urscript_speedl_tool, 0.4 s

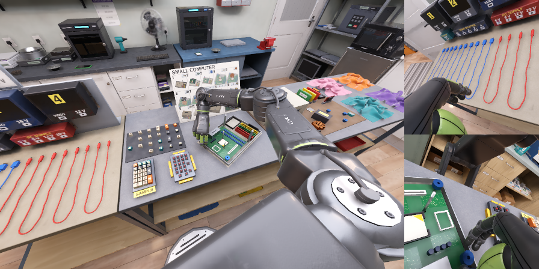R 13 536 446, -1 100 0, -12 0 -99, 29, tips 15 25 124, 23 69 125, 6 69 125, -10 40 64, -22 39 57. L -567 353 -12, 0 100 0, 89 0 -46, 96, tips 15 12 123, 21 -106 124, 4 -106 125, -13 -107 122, -28 -104 102. Base. Head -28 48. Camera 572, 0 74 67, 100 0 0

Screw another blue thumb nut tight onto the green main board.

speedl(in_tool([0.004, 0.002, -0.001, 0.00, 0.00, -1.79]), a=5) # right
rq_move(181) # right
set_thumb([0.000, 0.000, 0.000]) # right
set_index([0.000, 0.000, 0.000]) # right
set_middle([0.000, 0.000, 0.000]) # right
set_ring([0.000, 0.000, 0.000]) # right
set_little([0.001, -0.002, 0.003]) # right
speedl(in_tool([-0.001, 0.000, 0.000, 0.00, 0.00, 0.00]), a=5) # left
rq_move(0) # left
set_thumb([0.000, 0.000, 0.000]) # left
set_index([0.000, 0.000, 0.000]) # left
set_middle([0.000, 0.000, 0.000]) # left
set_ring([0.000, 0.000, 0.000]) # left
set_little([0.000, 0.000, 0.000]) # left
set_base([0.000, 0.000, 0.000])
set_head([0.00, 0.00])
